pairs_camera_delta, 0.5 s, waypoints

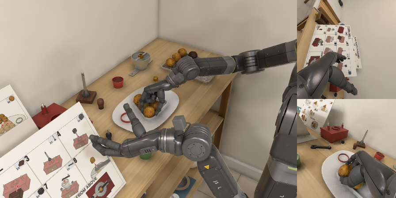R 2 44 1149, -23 94 25, -96 -26 12, 26, tips 15 18 124, 15 72 125, 7 45 62, -10 43 56, -22 42 51. L -96 62 749, -70 -53 47, 69 -68 26, 96, tips 15 12 123, 21 -106 124, 4 -106 125, -13 -107 122, -28 -104 102. Base. Camera 772, -1 -80 -61

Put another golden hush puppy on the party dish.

R: position x=+0 y=+1 z=+1 grip=-14 thumb thumb_x=+0 thumb_y=+0 thumb_z=+0 index index_x=+0 index_y=-1 index_z=+0 middle middle_x=+0 middle_y=+0 middle_z=+0 ring ring_x=+0 ring_y=+0 ring_z=+0 little little_x=+0 little_y=+0 little_z=+0 | L: position x=+0 y=+0 z=+0 | base forward=+0 left=+0 turn_left=+0.0
